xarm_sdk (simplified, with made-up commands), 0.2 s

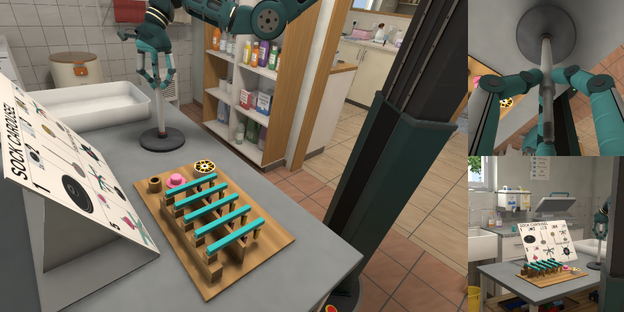R 620 -18 197, -1 0 -100, -63 -78 1, 12, tips 0 -13 152, 13 8 152, -14 8 153. Base. Camera 378 701 449, -1 -83 -56, -99 -5 9
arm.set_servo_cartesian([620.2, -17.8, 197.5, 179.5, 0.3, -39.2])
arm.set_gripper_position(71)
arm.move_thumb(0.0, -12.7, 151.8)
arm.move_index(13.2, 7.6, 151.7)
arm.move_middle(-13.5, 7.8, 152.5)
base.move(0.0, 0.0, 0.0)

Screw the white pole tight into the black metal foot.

arm.set_servo_cartesian([619.3, -17.8, 197.4, 179.5, 0.3, -65.2])
arm.set_gripper_position(0)
arm.move_thumb(0.0, 0.3, 144.8)
arm.move_index(-2.8, -1.4, 142.7)
arm.move_middle(5.4, -3.2, 141.5)
base.move(-0.2, 0.0, 0.0)
